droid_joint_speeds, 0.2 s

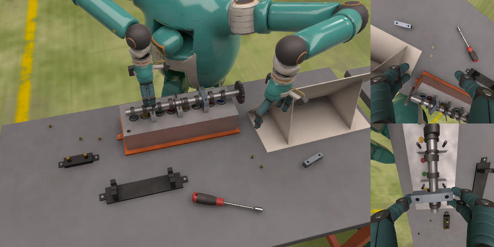R joints 130 35 -97 100 120 -71 41, 381 38 197, 0 0 -100, 76 65 0, 70, tips 0 -46 146, 12 44 147, -12 37 147. L joints 112 112 -86 114 -68 97 4, 334 438 261, 0 -1 -100, 93 -38 0, 90, tips 0 54 146, 12 -53 147, -12 -53 147. Torso joints 472. Base. Camera 989 505 991, -55 -29 -78, -46 89 -1

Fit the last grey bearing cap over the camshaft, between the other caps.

[0.00, -0.11, 0.01, -0.01, -0.03, 0.05, 0.10, 0.56, 0.000, 0.000, 0.000, 0.000, 0.000, 0.000, 0.000, 0.000, 0.000, -0.05, 0.50, -0.31, -0.01, -0.22, -0.16, -0.79, 0.28, 0.000, 0.000, 0.000, 0.000, 0.000, 0.000, 0.000, 0.000, 0.000, -0.002, 0.000, 0.000, 0.00]
